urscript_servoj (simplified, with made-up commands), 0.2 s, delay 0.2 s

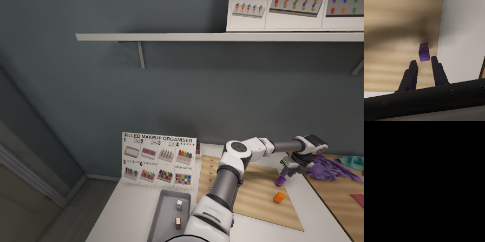R joints 20 86 90 58 94 88 -85, 674 -500 117, 0 0 -100, 12 -99 0, 27. Torso joints 682. Base. Camera 258 9 711, 82 8 -57, 10 -99 0
servoj([0.3481, 1.4931, 1.5634, 1.0158, 1.6454, 1.5355, -1.4839])
rq_move(192)
set_torso([0.682])
set_base([0.000, 0.000, 0.0000])

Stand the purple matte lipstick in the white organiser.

servoj([0.3531, 1.4705, 1.5732, 0.9989, 1.6501, 1.5146, -1.4235])
rq_move(185)
